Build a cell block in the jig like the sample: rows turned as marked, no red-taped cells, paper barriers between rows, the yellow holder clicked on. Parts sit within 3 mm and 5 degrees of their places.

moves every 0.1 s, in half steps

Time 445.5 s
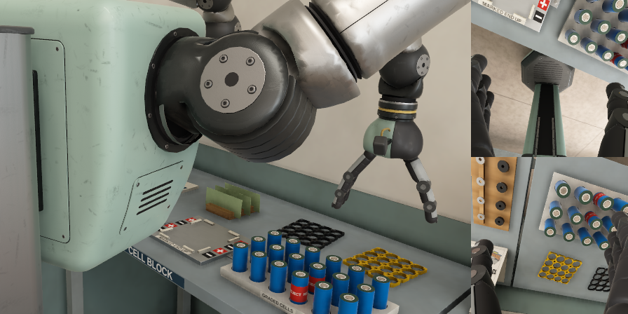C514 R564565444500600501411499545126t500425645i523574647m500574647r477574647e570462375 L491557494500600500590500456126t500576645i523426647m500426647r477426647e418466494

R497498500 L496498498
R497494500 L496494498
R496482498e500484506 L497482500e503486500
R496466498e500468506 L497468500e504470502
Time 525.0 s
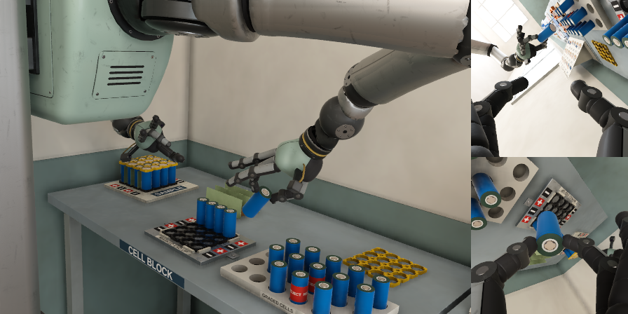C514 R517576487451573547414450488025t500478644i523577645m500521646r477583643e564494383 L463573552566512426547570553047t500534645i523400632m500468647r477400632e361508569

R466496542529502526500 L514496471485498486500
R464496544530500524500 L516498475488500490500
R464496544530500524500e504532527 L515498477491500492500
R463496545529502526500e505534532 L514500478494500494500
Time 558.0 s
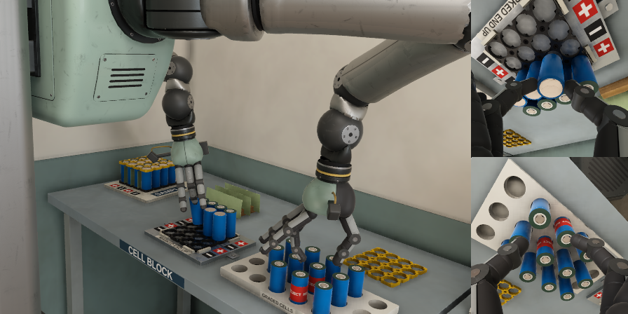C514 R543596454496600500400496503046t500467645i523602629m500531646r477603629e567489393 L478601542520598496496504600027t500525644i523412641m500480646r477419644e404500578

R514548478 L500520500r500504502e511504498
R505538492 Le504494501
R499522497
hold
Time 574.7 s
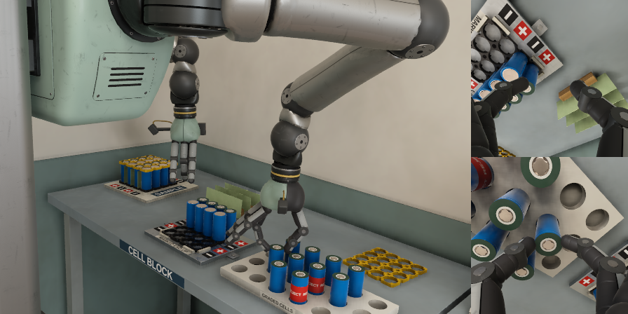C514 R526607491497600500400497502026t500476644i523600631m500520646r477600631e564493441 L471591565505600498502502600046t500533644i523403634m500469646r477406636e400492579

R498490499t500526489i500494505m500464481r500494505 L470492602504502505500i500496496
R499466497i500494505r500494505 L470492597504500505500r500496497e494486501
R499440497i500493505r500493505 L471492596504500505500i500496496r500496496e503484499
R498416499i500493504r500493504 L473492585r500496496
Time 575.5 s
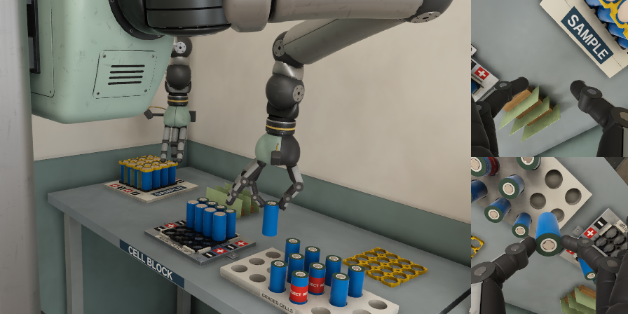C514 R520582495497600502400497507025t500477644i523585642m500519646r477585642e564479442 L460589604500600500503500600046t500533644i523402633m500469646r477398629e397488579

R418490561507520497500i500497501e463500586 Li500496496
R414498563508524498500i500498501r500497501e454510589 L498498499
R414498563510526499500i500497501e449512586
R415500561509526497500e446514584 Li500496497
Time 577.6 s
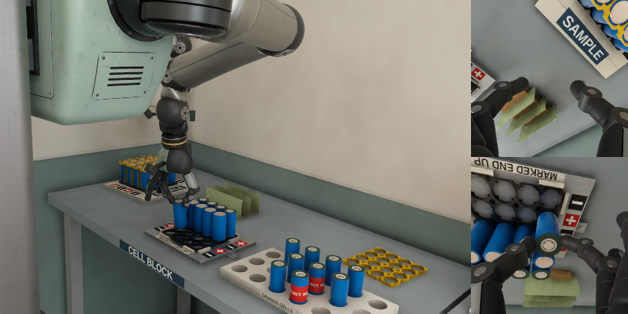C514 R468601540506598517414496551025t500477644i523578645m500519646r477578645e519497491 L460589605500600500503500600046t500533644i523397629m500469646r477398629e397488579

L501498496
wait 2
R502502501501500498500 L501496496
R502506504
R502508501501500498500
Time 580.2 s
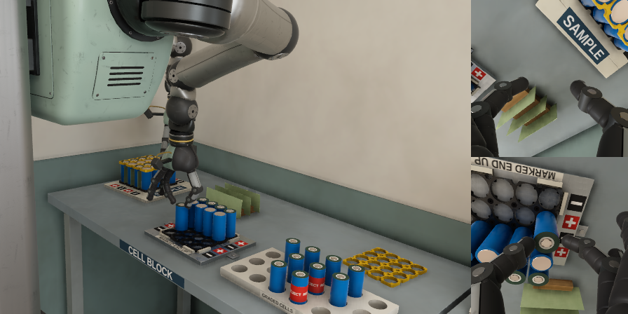C514 R469601543500600505414498552029t500474644i523578645m500522646r477578645e516499492 L460589605500600500503500600046t500533644i523397629m500469646r477398629e397488579

R514444490500498500500t500491500i500512493m500509500r500513493
R540448471499492502500t500493501i500517491m500509501r500517490e548458481
R569460452499484502500i500516490r500516490
R587480440497480501500i500513491r500513491
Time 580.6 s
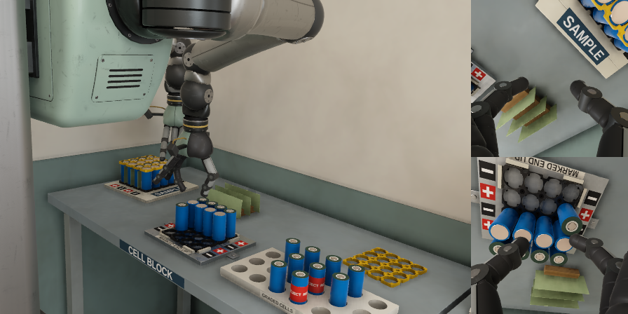C514 R480592536500600505410497544045t500467645i523595636m500530647r477594636e527491487 L460589605500600500503500600046t500533644i523397629m500469646r477398629e397488579

R592494436497478501500i500505496r500509493
R594502437497476501500r500506495
R590502439499474502500i500504496e569480438
R592502436497474501500i500504497r500504497
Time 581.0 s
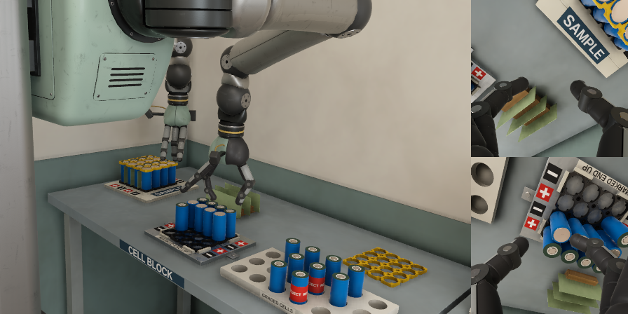C514 R500592523498600503404497527046t500467645i523599632m500531647r477600632e544487474 L460588605500600500503500600046t500533644i523397629m500469646r477398629e397488579

R594500437497474501500
R594502437497476501500r500502498
R592502438499478502500
R591502437499480502500e544482426
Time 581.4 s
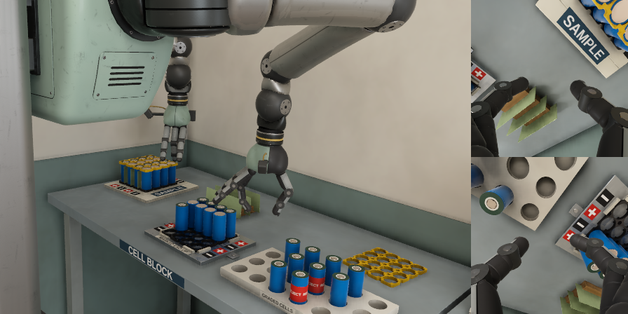C514 R519593511497600502401497511046t500467645i523602630m500531647r477602629e557483457 L460589605500600500503500600046t500533644i523397629m500469646r477398629e397488579

R587506440497484501500
R572522451498490499500
R553538463
R529544478
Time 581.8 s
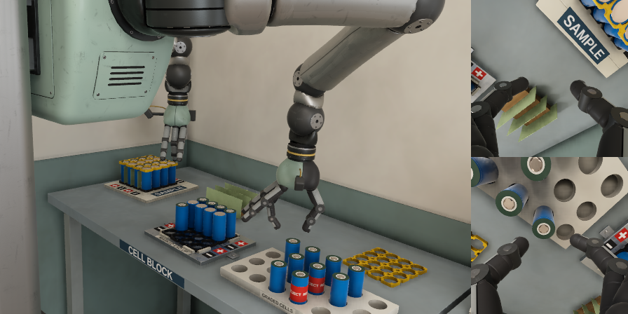C514 R535599500496600500400496503046t500467645i523602629m500531647r477602629e563484444 L460588605500600500503500600046t500533644i523397629m500469646r477398629e397488579

R510540492
R501524496
hold
R498498499
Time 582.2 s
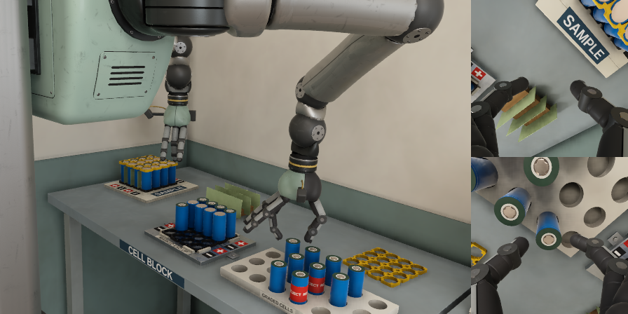C514 R536603500497600500400497503046t500467645i523602629m500531647r477602629e563487444 L460589605500600500503500600046t500533644i523397629m500469646r477398629e397488579

hold
hold
hold
R498508499t500504500m500496500
R498516499t500505500m500495500
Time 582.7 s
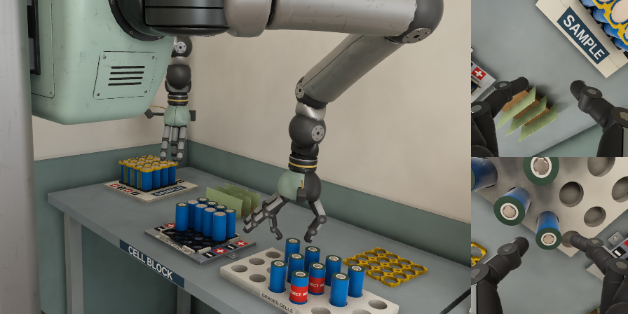C514 R536604500497600500400497503045t500467645i523602629m500530647r477602629e563488445 L460588605500600500503500600046t500533644i523397629m500469646r477398629e397488579

R499514497t500505500m500495500
R499506497t500505500m500495500
R499502497t500505500m500495500
Rt500505500m500495500
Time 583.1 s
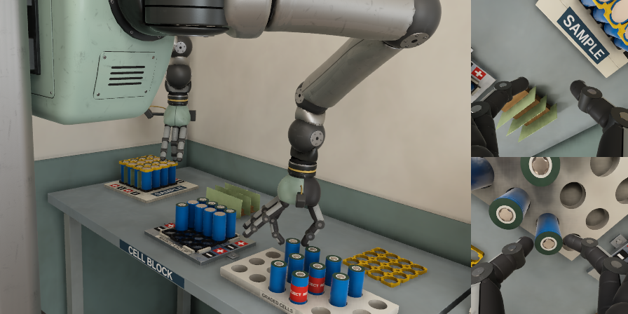C514 R536606500497600500400497503035t500472645i523602629m500525647r477602629e563489445 L460589605500600500503500600046t500533644i523397629m500469646r477398629e397488579

Rt500505500m500495500
Rt500501500m500494500
Rt500509497i500498502m500486495r500498502
Rt500519493i500494505m500472487r500494505
Rt500527488m500463479
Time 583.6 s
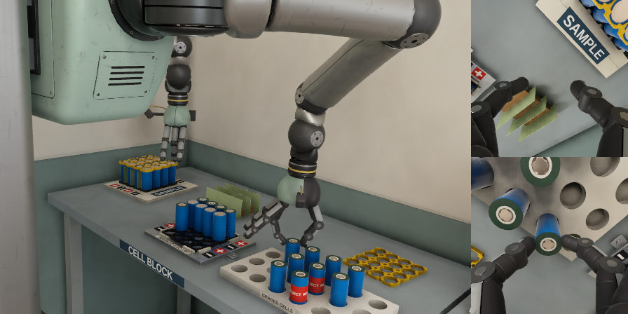C514 R536606500497600500400497503026t500476645i523599632m500520646r477599632e563489445 L460589605500600500503500600046t500533644i523397629m500469646r477398629e397488579

Ri500494505m500464480r500494505
R499496497t500527488i500494505m500463480r500494505
R499490497i500494505r500493505
R498470499t500526489i500493505r500493505
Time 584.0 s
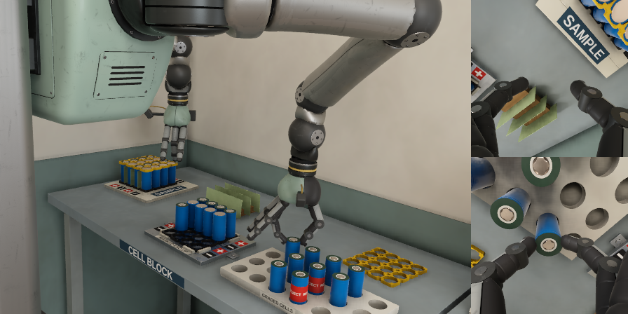C514 R536605500497600500400497503025t500477644i523593638m500520646r477592638e563489445 L460589605500600500503500600046t500533644i523397629m500469646r477398629e397488579

R498446499t500524491m500466483
R498420499t500518494i500496502m500474489r500494504e503448488
R496406499i500497502m500475489r500496502e499440490
R477412509502500501500t500520493i500497502m500471487r500498501e494448498
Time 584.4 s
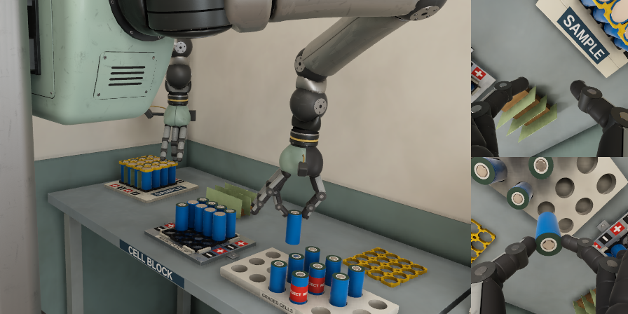C514 R535588500497600501400497503026t500476645i523588641m500520646r477585642e564479442 L460588605500600500503500600046t500533644i523397629m500469646r477398629e397488579

R454432520502502501500t500523491i500496502m500468484r500499500
R429460532504502501500t500525489i500499501m500464481r500497501
R413486542507502500500t500526489i500499500m500463480
R408498543508504498500i500499500r500496502
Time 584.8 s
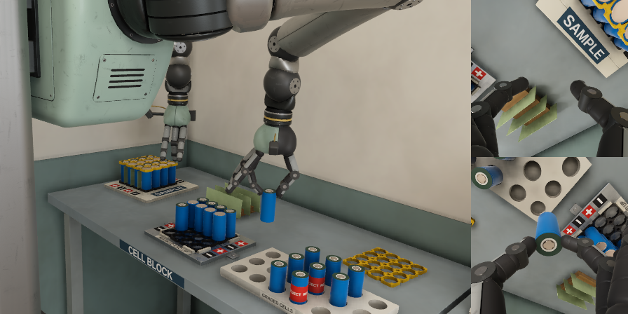C514 R519581508497600505400497504025t500477644i523585642m500520646r477583643e560475449 L460588605500600500503500600046t500533644i523397629m500469646r477398629e397488579

R409500541510504499500i500502499r500495502e466508566
R409498541512504500500
R409498541510504499500
R409500541510502499500
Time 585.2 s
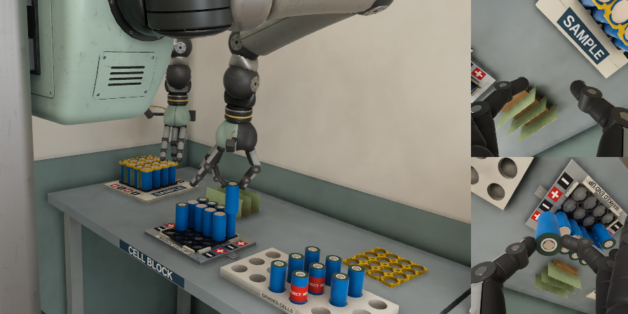C514 R499581518498599512400497507025t500477644i523586642m500520646r477578645e552477464 L460589605500600500503500600046t500533644i523397629m500469646r477398629e397488579

R411500542510502499500
R411500542509502501500e443512563
R414504540507502500500e440512559
R432530535e442530553
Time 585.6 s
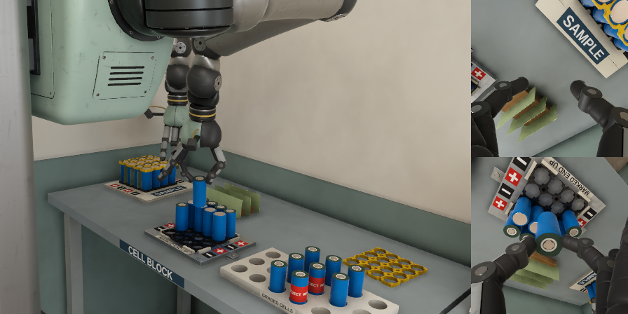C514 R480583528499598518400497508025t500477644i523587641m500520646r477578645e539480478 L460589605500600500503500600046t500533644i523397629m500469646r477398629e397488579

R455556528e456546538
R479568517502500501500e473548523
R497566508
R503552502
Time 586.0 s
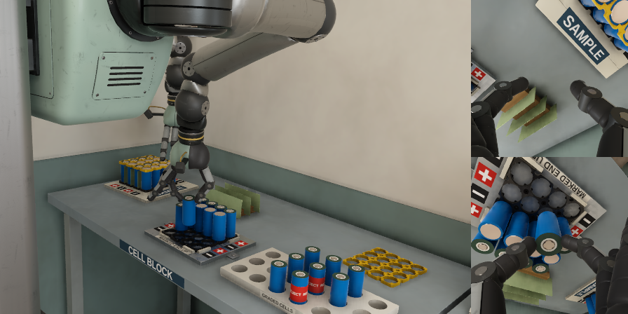C514 R476598533499598518400497509025t500477644i523587641m500520646r477578645e531490484 L460589605500600500503500600046t500533644i523397629m500469646r477398629e397488579

R503534502
R501518498
hold
hold
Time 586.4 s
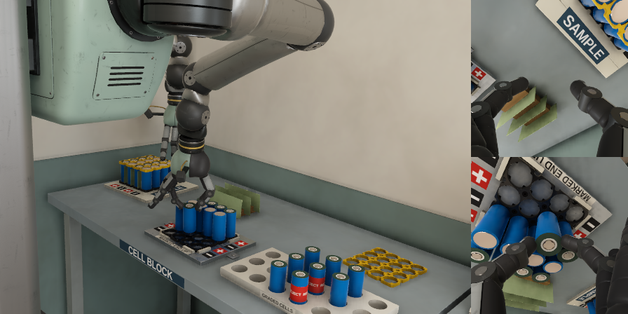C514 R476601533498598518400497509025t500477644i523587641m500520646r477578645e531493484 L460589605500600500503500600046t500533644i523397629m500469646r477398629e397488579

hold
hold
hold
R501502503503500499500
R502508508
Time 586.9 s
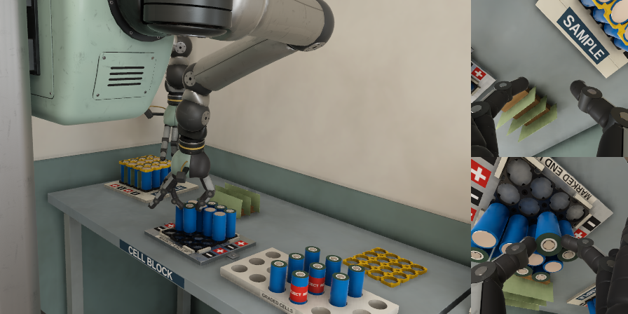C514 R476602534499598519400497509025t500477644i523587641m500520646r477578645e531494484 L460589605500600500503500600046t500533644i523397629m500469646r477398629e397488579

R502510504
R501506498
R500502493
hold
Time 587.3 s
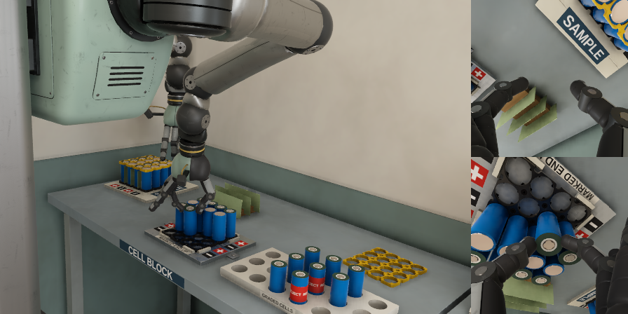C514 R476604534499598519400497509025t500477644i523587641m500520646r477578645e530495485 L460589605500600500503500600046t500533644i523397629m500469646r477398629e397488579

R499498497496500499500
R499500502489500498500
R497500508483502496500
R497500512482502495500
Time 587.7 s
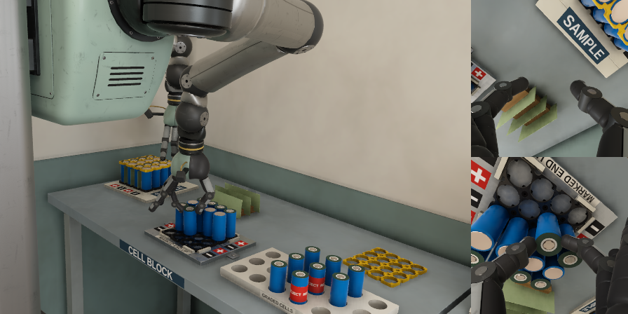C514 R476604535500600510400500510025t500477644i523587641m500520646r477578645e526495487 L460589605500600500503500600046t500533644i523397629m500469646r477398629e397488579

R497498508488500497500
hold
hold
R502496497
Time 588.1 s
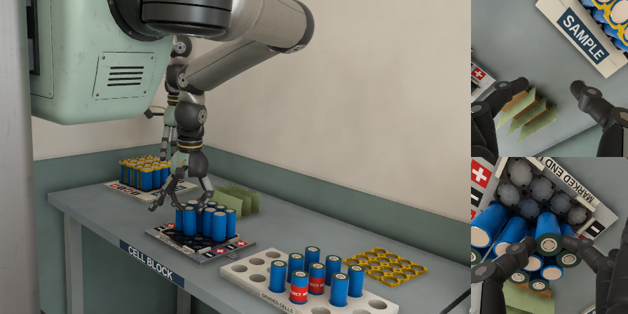C514 R476604536501600506400501509025t500477644i523587641m500520646r477578645e523495489 L460589605500600500503500600046t500533644i523397629m500469646r477398629e397488579

hold
hold
R498498499t500514495m500480492
R497498498t500499500i500501500m500499500
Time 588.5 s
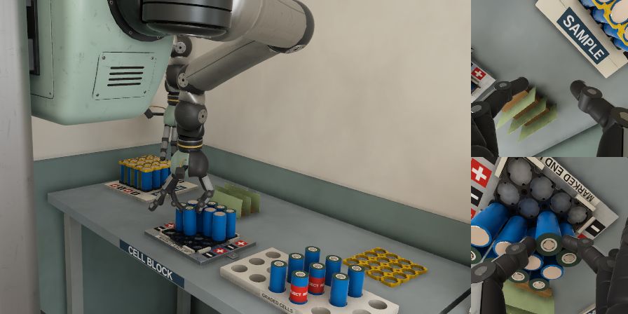C514 R475604536501600506400501509026t500477644i523587641m500520646r477578645e523495489 L460589605500600500503500600046t500533644i523397629m500469646r477398629e397488579

Rm500501500
R498496496t500499500
R498492496
R501482496t500499500m500500499
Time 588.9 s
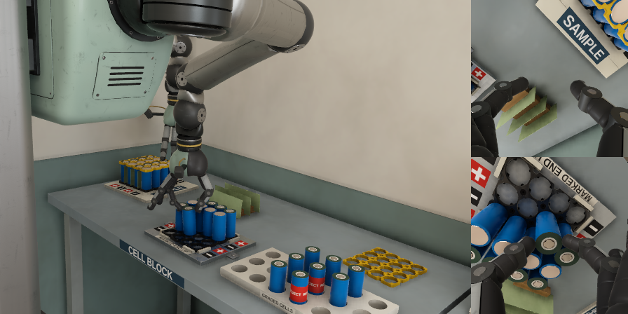C514 R475603536501600506400501509029t500475645i523587641m500522647r477578645e522495489 L460589605500600500503500600046t500533644i523397629m500469646r477398629e397488579

R503464495t500495500i500501500m500504500r500502499
R507448490t500491500i500508495m500509500r500512494e512462496
R522448466t500493500i500510493m500509500r500517491
R543456442499498502500i500509493r500516490
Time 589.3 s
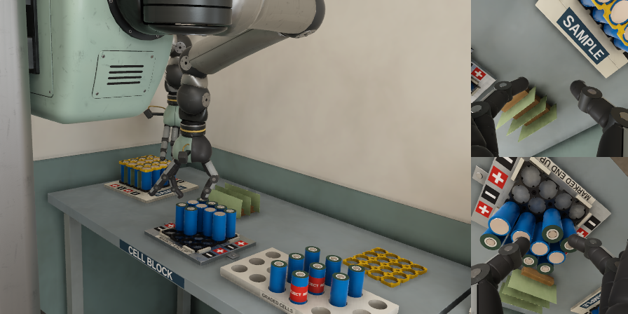C514 R478593532502600506400501509044t500468645i523594636m500529646r477592638e527488487 L460589605500600500503500600046t500533644i523397629m500469646r477398629e397488579

R557476423498498503500i500507494m500503500r500512491 L501498496
R563494417496498502500i500505495r500507494
R563502417496498502500i500505496r500509492
R561502418496496502500r500508493e562492438
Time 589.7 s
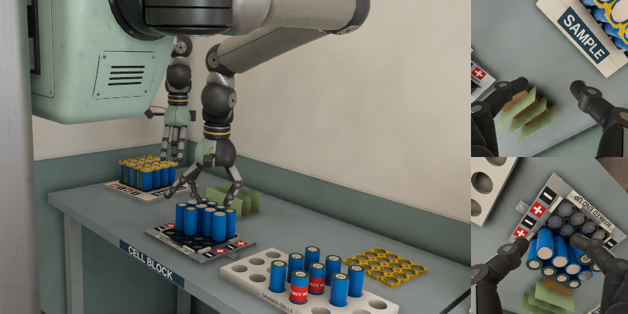C514 R491592516500600505400499508046t500467645i523600631m500531646r477598634e543485474 L460589605500600500503500600046t500533644i523397629m500469646r477398629e397488579

R559502419e556490436
R561502418497498501500e556492429
R561500418496498502500e557492420
R564502415496496502500e550494416
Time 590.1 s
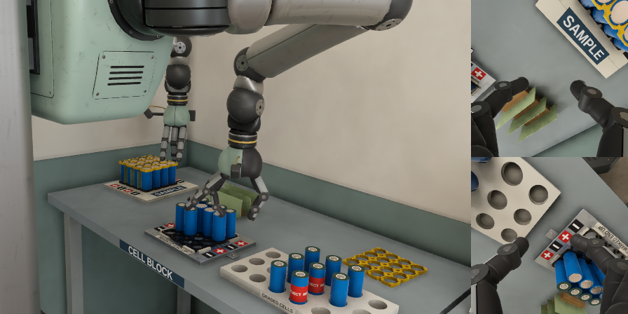C514 R506592497498600502400498505046t500467645i523603629m500531646r477601630e556483458 L460588605500600500503500600046t500533644i523397629m500469646r477398629e397488579

R563502417e545496412
R562502416498498503500e540496405
R560502419e533494405
R556510422497498501500e530516398
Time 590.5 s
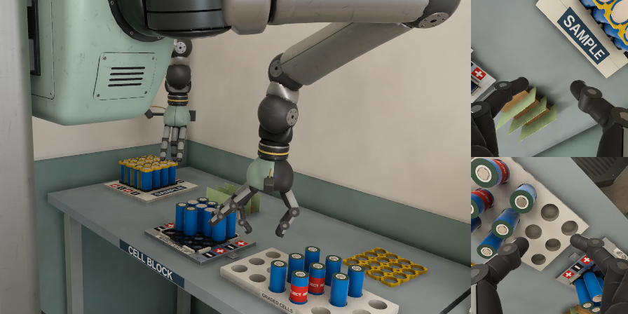C514 R520593479496600501400496503046t500467645i523602629m500531646r477601630e566482436 L460589605500600500503500600046t500533644i523397629m500469646r477398629e397488579

R543524442e519536419 Le509502501
R529540459
R517542478
R505538492
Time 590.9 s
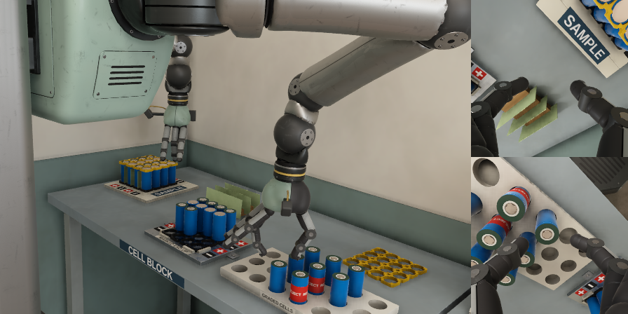C514 R525601471496600500400496503046t500467645i523602629m500531646r477601630e568489424 L460589604500600500503500600046t500533644i523397629m500469646r477398629e397488579

R498520499
hold
hold
R499498497
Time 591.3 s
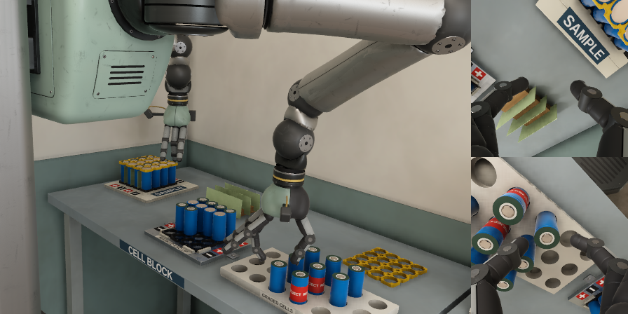C514 R525603471496600500400496503046t500467645i523602629m500531646r477601630e568490424 L460589605500600500503500600046t500533644i523397629m500469646r477398629e397488579

R501500498t500501500m500499500r500501499
R501510498t500505500m500495500
R499518497
R498516499t500505500m500495500
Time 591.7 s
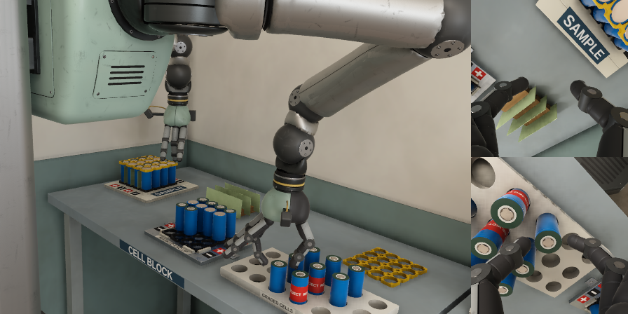C514 R525606471496600500400496503039t500471645i523602629m500527646r477601631e568492424 L460589605500600500503500600046t500533644i523397629m500469646r477398629e397488579

R498508499t500505500m500495500e501512498
R499502497t500505500m500496500e501510496
Rt500505500m500496500e499508497
Rt500505500m500496500
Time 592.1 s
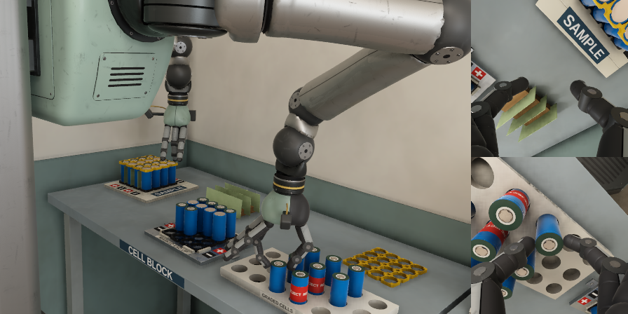C514 R526607471496600500400496503030t500475645i523602629m500523646r477601631e568494424 L460588605500600500503500600046t500533644i523397629m500469646r477398629e397488579

Rt500499500m500496500
Rt500505499m500492498
Rt500515495i500497503m500478491r500499501
Rt500525490i500494505m500467483r500496504
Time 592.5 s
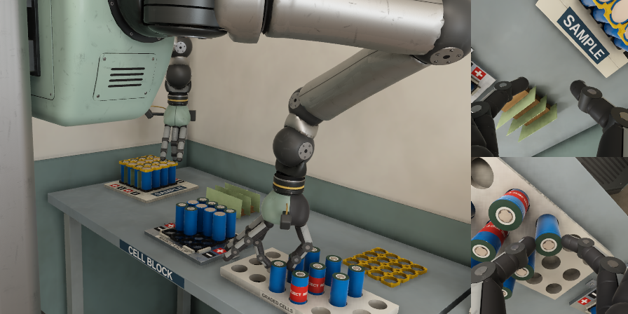C514 R526607471496600500400496503026t500476645i523601631m500520646r477600632e568494424 L460589605500600500503500600046t500533644i523397629m500469646r477398629e397488579

Rt500526488i500494505m500465481r500493506
R499496497t500527488i500494505m500464481r500492506
R498490499i500494505r500494505e501502496
R500470500t500525489i500494505r500494504
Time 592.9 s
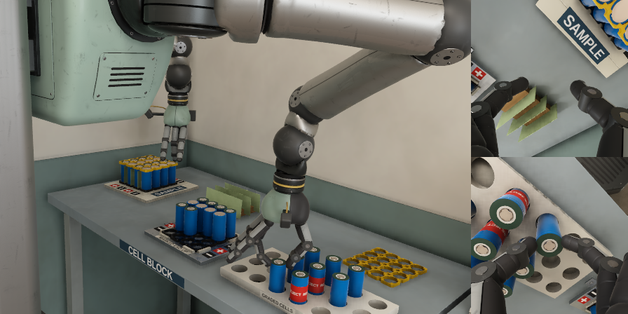C514 R525605471496600500400496503025t500478644i523594636m500520646r477592638e568494423 L460589605500600500503500600046t500533644i523397629m500469646r477398629e397488579

R499446497i500494504
R498420499
R495406504
R481414519503500499500
